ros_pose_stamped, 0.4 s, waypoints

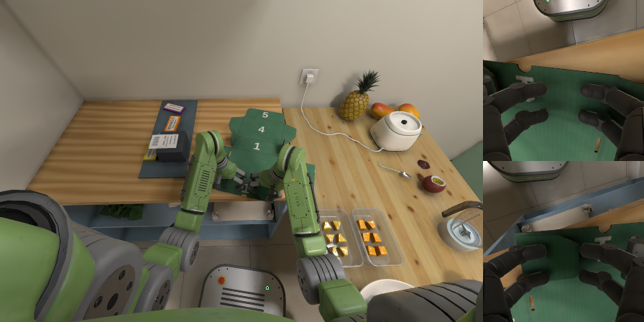R 449 -23 11, 3 27 -96, 10 96 27, 37, tips 18 -26 130, 18 26 131, -18 26 131, -18 -26 130. L 461 97 8, -2 -26 -97, 9 96 -26, 36, tips 18 26 131, 18 -26 131, -18 -26 131, -18 26 131. Base. Head 8 56. Camera 100 9 722, 56 8 -83, 14 -99 0
right_pose: {position: {x: 0.4486, y: -0.0232, z: 0.0108}, orientation: {x: 0.050, y: 0.989, z: 0.138, w: 0.006}}
right_gripper: {position: 0.0366}
right_thumb: {thumb_x: 0.0184, thumb_y: -0.0262, thumb_z: 0.1300}
right_index: {index_x: 0.0184, index_y: 0.0264, index_z: 0.1307}
right_middle: {middle_x: -0.0184, middle_y: 0.0264, middle_z: 0.1307}
right_ring: {ring_x: -0.0184, ring_y: -0.0255, ring_z: 0.1300}
left_pose: {position: {x: 0.4611, y: 0.0971, z: 0.0076}, orientation: {x: -0.044, y: -0.990, z: 0.131, w: 0.006}}
left_gripper: {position: 0.0362}
left_thumb: {thumb_x: 0.0181, thumb_y: 0.0259, thumb_z: 0.1306}
left_index: {index_x: 0.0184, index_y: -0.0263, index_z: 0.1307}
left_middle: {middle_x: -0.0184, middle_y: -0.0262, middle_z: 0.1307}
left_ring: {ring_x: -0.0184, ring_y: 0.0265, ring_z: 0.1305}
base: {forward: 0.0000, left: 0.0000, turn_left: 0.000}
head: {pan: 0.139, tilt: 0.974}

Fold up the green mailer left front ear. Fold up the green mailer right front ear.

right_pose: {position: {x: 0.4486, y: -0.0232, z: 0.0048}, orientation: {x: 0.050, y: 0.990, z: 0.135, w: 0.007}}
right_gripper: {position: 0.0365}
right_thumb: {thumb_x: 0.0184, thumb_y: -0.0271, thumb_z: 0.1318}
right_index: {index_x: 0.0184, index_y: 0.0267, index_z: 0.1308}
right_middle: {middle_x: -0.0184, middle_y: 0.0267, middle_z: 0.1308}
right_ring: {ring_x: -0.0184, ring_y: -0.0283, ring_z: 0.1320}
left_pose: {position: {x: 0.4608, y: 0.0991, z: 0.0036}, orientation: {x: -0.047, y: -0.989, z: 0.140, w: 0.007}}
left_gripper: {position: 0.0406}
left_thumb: {thumb_x: 0.0176, thumb_y: 0.0295, thumb_z: 0.1327}
left_index: {index_x: 0.0184, index_y: -0.0261, index_z: 0.1309}
left_middle: {middle_x: -0.0184, middle_y: -0.0262, middle_z: 0.1309}
left_ring: {ring_x: -0.0184, ring_y: 0.0278, ring_z: 0.1313}
base: {forward: 0.0000, left: -0.0002, turn_left: -0.001}
